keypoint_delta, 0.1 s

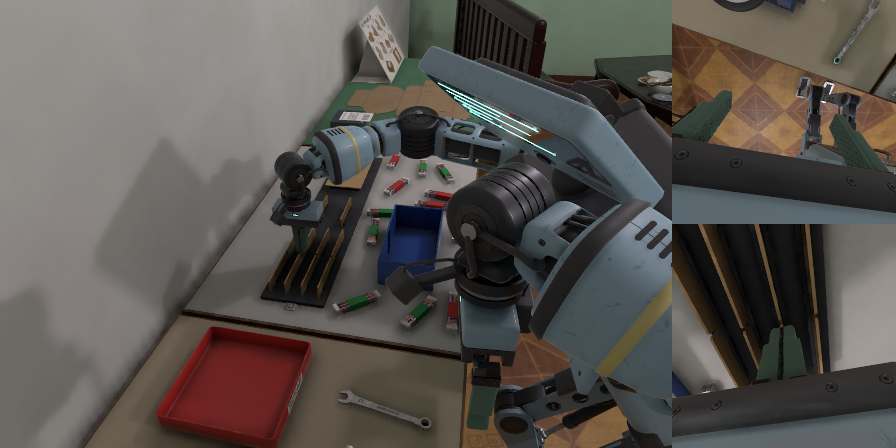R -115 733 1008, 1 100 1, -97 1 23, 2. L 133 451 376, 0 100 0, 15 0 99, 110. Base. Camera 781, -2 55 83, 100 4 0

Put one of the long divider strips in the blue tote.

R499493500496500501504500499 L500500500 B500500500
